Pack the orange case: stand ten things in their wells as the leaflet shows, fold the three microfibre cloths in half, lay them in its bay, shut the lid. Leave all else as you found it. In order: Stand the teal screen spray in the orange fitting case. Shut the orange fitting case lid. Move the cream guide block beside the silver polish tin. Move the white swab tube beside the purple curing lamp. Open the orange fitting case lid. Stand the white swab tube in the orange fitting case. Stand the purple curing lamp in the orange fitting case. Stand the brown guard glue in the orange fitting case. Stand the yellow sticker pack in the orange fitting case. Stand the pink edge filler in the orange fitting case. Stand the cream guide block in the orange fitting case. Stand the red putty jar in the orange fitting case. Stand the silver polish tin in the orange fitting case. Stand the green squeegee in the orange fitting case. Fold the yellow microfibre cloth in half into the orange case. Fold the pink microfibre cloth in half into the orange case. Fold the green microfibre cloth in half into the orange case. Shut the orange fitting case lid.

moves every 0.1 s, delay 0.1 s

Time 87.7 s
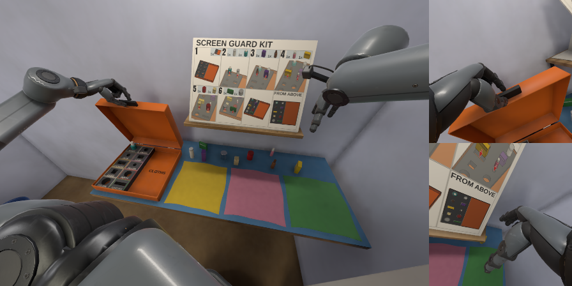C542 R583563349500600501557499582096t517487622i529606623m506607625r482607621e580491241 L407569393532590530483537409005t516468624i525438625m506456575r487460567e384554271 E535542

L508495531494497509500e509487538
L508497531494497509500e512487539
L507498529494497508500e513488535
L507499526494498507500e515487534
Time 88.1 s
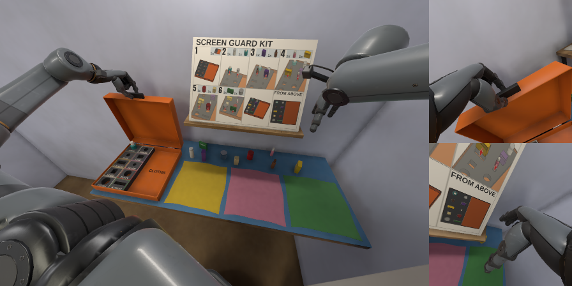C543 R582563349500600501557499582096t517487622i529606623m506607625r482607621e580491240 L409567405521595523483527405006t517469624i525437625m506456575r487460567e387549284 E535542

L506501525494499507500i500501499e517486531
L506502524495499508500e519484530
L506501522496499507500e519480526
L506502519496499506500i500501500e519480521
